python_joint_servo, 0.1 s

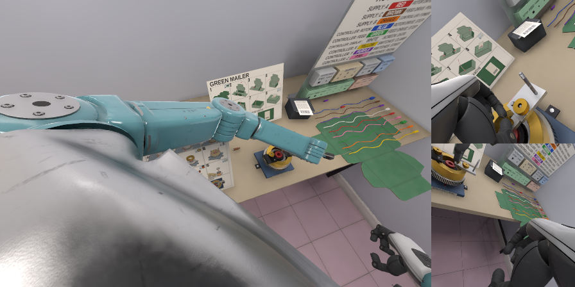R joints 8 84 -44 131 23 -41 60, 340 -329 162, 0 0 -100, 98 20 0, 16, tips 16 25 107, 17 69 107, 6 43 74. L joints 63 -5 -93 57 28 -85 115, 524 3 104, 5 -5 -100, -75 -66 0, 0, tips 18 -35 106, 19 -54 108, 6 -43 67. Torso joints 432. Base. Head 39 58. Camera 86 43 674, 41 33 -85, 63 -78 0
right.servo_j([0.136, 1.473, -0.762, 2.281, 0.409, -0.718, 1.050])
right.gripper.move(0.016)
right.move_thumb(0.016, 0.025, 0.107)
right.move_index(0.017, 0.069, 0.107)
right.move_middle(0.006, 0.043, 0.074)
left.servo_j([1.103, -0.084, -1.619, 0.998, 0.491, -1.485, 2.015])
left.gripper.move(0.000)
left.move_thumb(0.018, -0.035, 0.106)
left.move_index(0.019, -0.054, 0.108)
left.move_middle(0.006, -0.043, 0.067)
torso.move(0.432)
base.move(0.000, 0.000, 0.000)
head.move(0.681, 1.017)

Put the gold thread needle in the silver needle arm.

right.move_index(0.018, 0.069, 0.107)
left.servo_j([1.100, -0.087, -1.620, 0.989, 0.488, -1.479, 2.015])
left.move_thumb(0.018, -0.037, 0.105)
left.move_index(0.019, -0.052, 0.107)
left.move_middle(0.006, -0.043, 0.068)
